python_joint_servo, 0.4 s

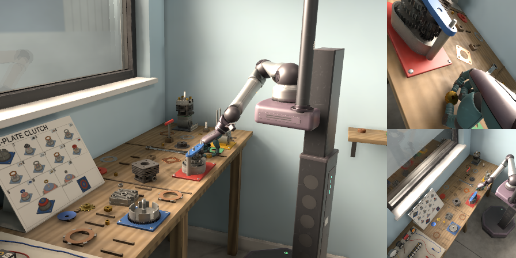R joints 48 91 47 125 18 -35 -109, 386 126 1, 1 0 -100, 69 72 0, 12, tips 17 27 106, 18 65 107, 6 44 71, -10 40 63, -21 39 57. Torso joints 812. Base. Camera -559 1616 618, 55 -79 -26, -82 -57 1
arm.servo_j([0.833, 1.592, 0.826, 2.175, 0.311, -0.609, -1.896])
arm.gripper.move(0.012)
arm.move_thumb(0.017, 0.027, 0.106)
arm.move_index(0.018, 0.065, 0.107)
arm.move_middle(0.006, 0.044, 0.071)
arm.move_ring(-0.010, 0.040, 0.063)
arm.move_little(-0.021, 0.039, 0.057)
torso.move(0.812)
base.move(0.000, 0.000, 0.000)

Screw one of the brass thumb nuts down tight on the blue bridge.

arm.servo_j([0.884, 1.453, 0.879, 2.270, 0.272, -0.471, -2.001])
arm.gripper.move(0.000)
arm.move_thumb(0.018, 0.038, 0.102)
arm.move_index(0.019, 0.054, 0.103)
arm.move_middle(0.006, 0.044, 0.066)
arm.move_ring(-0.010, 0.040, 0.058)
arm.move_little(-0.021, 0.039, 0.054)
torso.move(0.813)
